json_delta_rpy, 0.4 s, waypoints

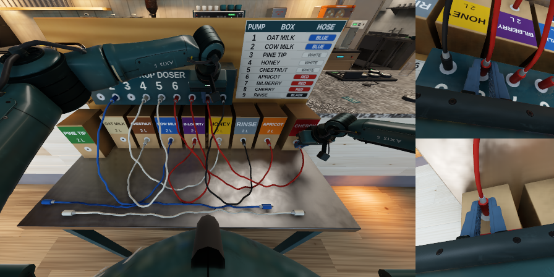R 564 -416 865, 48 -1 -88, -1 100 -1, 14. L 595 1 1072, 52 0 -86, -1 100 0, 15. Base. Head 0 41. Camera 111 0 1301, 75 0 -66, 0 -100 0

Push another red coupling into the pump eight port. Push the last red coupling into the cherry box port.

{"right": {"position": {"x": 24.5, "y": 1.5, "z": 3.0}, "rotation": {"roll": 0.0, "pitch": -0.6, "yaw": 0.1}, "grip": 0.00}, "left": {"position": {"x": 14.1, "y": 0.3, "z": -0.8}, "rotation": {"roll": -0.1, "pitch": -0.4, "yaw": 0.0}, "grip": 0.00}, "base": {"forward": 0.3, "left": 0.3, "turn_left": 0.0}}
